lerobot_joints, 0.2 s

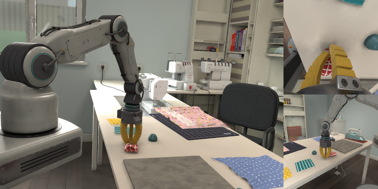R joints 1 65 87 28 -62, 535 -4 4, 0 0 -100, 88 -47 0, 6. Torso joints 505. Camera -347 -562 412, 85 50 -18, 51 -86 6
{"j1.pos": 0.6, "j2.pos": 64.6, "j3.pos": 87.1, "j4.pos": 28.4, "j5.pos": -62.3, "grip.pos": 6, "t1.pos": 504.6}

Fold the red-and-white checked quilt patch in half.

{"j1.pos": 0.6, "j2.pos": 64.6, "j3.pos": 87.4, "j4.pos": 28.1, "j5.pos": -62.8, "grip.pos": 11, "t1.pos": 504.3}
